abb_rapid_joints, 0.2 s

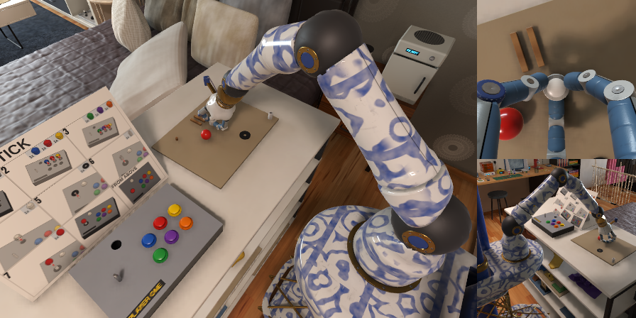R joints 4 46 -11 94 26 13 100, 673 -136 855, 47 -12 -87, -64 -73 -24, 20, tips 0 -18 145, 15 8 145, -16 9 145. Torso joints 525. Base. Camera 205 365 1505, 36 -50 -79, -80 -60 3
MoveAbsJ [3.9,46.0,-11.3,93.6,26.4,12.9,100.4], vmax, fine, tool0;
g_MoveTo 20.3;
Set_thumb [0.0,-18.3,145.4];
Set_index [15.5,8.2,145.3];
Set_middle [-16.1,9.2,145.3];
Set_torso [524.7];
Set_base [0.0,0.0,0.0];

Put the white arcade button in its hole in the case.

MoveAbsJ [1.7,42.6,-13.8,94.2,25.8,15.8,101.4], vmax, fine, tool0;
g_MoveTo 5.1;
Set_thumb [0.0,-13.4,143.3];
Set_index [8.9,5.7,142.4];
Set_middle [-8.2,4.6,141.4];
Set_base [0.1,0.1,0.0];
